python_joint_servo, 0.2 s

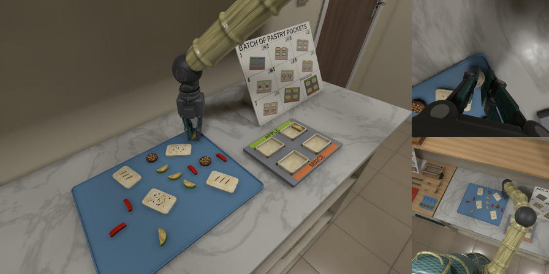R joints 122 11 28 85 -40 -49 77, 847 -104 27, 0 1 -100, -66 -75 -1, 15. Torso joints 615. Base. Camera 333 173 499, 64 -41 -65, -57 -82 -6
arm.servo_j([2.136, 0.198, 0.483, 1.487, -0.693, -0.853, 1.341])
arm.gripper.move(0.015)
torso.move(0.615)
base.move(0.000, 0.000, 0.000)

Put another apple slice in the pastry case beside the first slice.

arm.servo_j([2.159, 0.199, 0.486, 1.492, -0.681, -0.870, 1.336])
arm.gripper.move(0.014)
